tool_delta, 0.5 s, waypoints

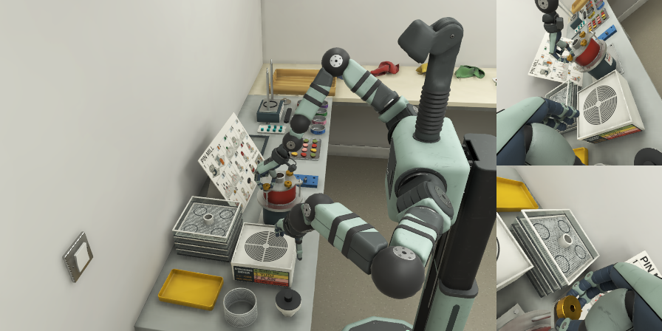R 18 904 1236, 1 100 1, -100 1 7, 19, tips 13 21 104, 20 54 106, 5 52 105, -8 34 52. L 78 824 849, 0 100 0, 31 0 -95, 81, tips 13 11 103, 18 -89 104, 3 -90 105, -11 -90 102. Base. Camera 1118, -3 55 84, 100 5 0

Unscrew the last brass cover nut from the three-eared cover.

R503500501498500374485t501515496i499491497m500493498r500500497 L500501500499500501500t500499500i500500500m500500500r500500500 B500501500
